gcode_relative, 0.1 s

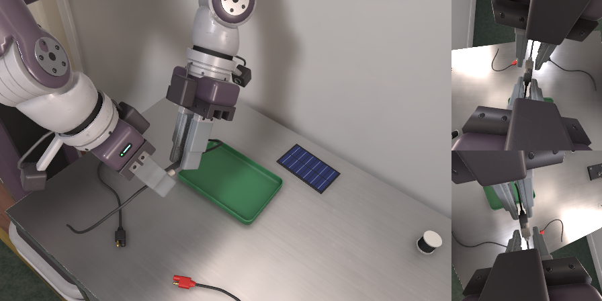R 484 -76 1001, 35 35 -87, 94 -16 31, 27. L 491 -23 1005, 16 -56 -81, -94 17 -30, 16. Camera 723 -283 1427, -35 55 -76, 79 60 7

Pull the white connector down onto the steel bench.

T1 G91 G1 X0.0 Y0.0 Z0.0 A0.0 B0.0 C0.0 S2.7
T2 G91 G1 X0.0 Y0.0 Z0.0 A0.0 B0.0 C0.0 S0.0
